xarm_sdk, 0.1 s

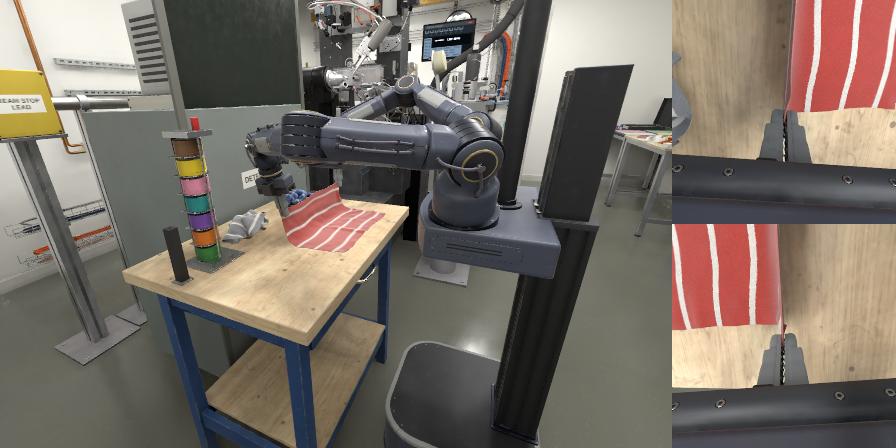R 574 -225 924, -12 17 -98, 99 2 -12, 2. L 580 158 925, -12 -17 -98, -99 2 11, 2. Base. Camera 20 907 1247, 42 -83 -37, -90 -44 -3
right.set_servo_cartesian([574.0, -224.8, 924.3, -173.2, -9.8, 89.9])
right.set_gripper_position(13)
left.set_servo_cartesian([579.9, 157.9, 925.4, 173.3, -10.0, -90.1])
left.set_gripper_position(14)
base.move(0.0, 0.0, 0.0)

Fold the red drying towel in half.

right.set_servo_cartesian([550.4, -225.4, 933.5, -178.2, -10.1, 89.7])
right.set_gripper_position(0)
left.set_servo_cartesian([559.4, 157.3, 934.6, 178.1, -10.2, -89.9])
left.set_gripper_position(0)
